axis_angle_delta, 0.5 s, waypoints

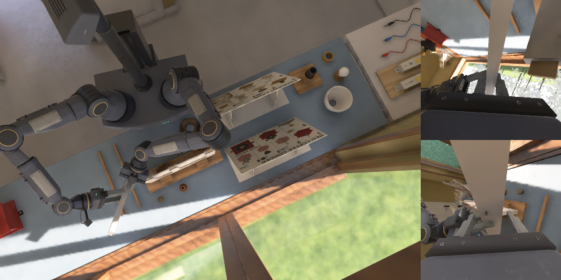R 476 -182 268, 4 84 -54, 31 -52 -79, 72. L 454 -152 248, 56 -60 -57, 53 79 -31, 19. Base. Camera 503 214 1520, -13 3 -99, 23 97 0

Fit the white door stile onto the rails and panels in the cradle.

right position: 0.9 -2.8 -1.0; rotation: -0.84 -0.49 0.23 11.2
left position: 0.1 0.4 0.4; rotation: 0.07 0.01 1.00 1.0; gripper: 0.0
base: 0.0 0.0 0.0
